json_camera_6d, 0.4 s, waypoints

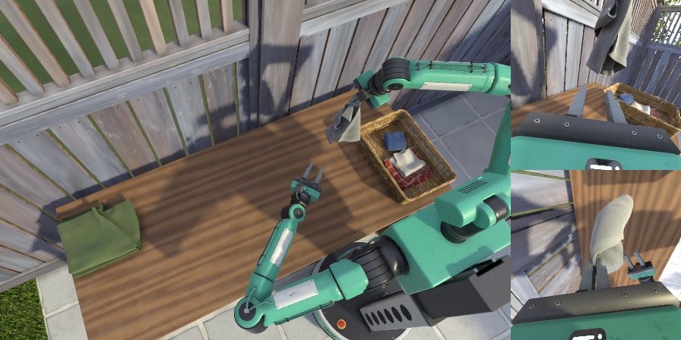R 330 -228 1197, -30 20 93, 53 85 -1, 4. L 234 -5 1382, 47 -80 38, 88 42 -20, 33. Base. Camera 2326, 1 -43 -90
{"right": {"position": [0.330, -0.228, 1.197], "rotation": [0.795, -0.489, 0.359, 0.528, 0.849, -0.012], "gripper": 0.004}, "left": {"position": [0.234, -0.005, 1.382], "rotation": [0.003, -0.433, -0.901, 0.883, 0.424, -0.201], "gripper": 0.033}, "base": [0.000, 0.000, 0.000]}

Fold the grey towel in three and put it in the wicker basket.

{"right": {"position": [0.330, -0.228, 1.197], "rotation": [0.910, -0.241, 0.338, 0.292, 0.950, -0.107], "gripper": 0.002}, "left": {"position": [0.248, -0.013, 1.385], "rotation": [-0.009, -0.412, -0.911, 0.905, 0.384, -0.182], "gripper": 0.033}, "base": [0.000, 0.000, 0.000]}
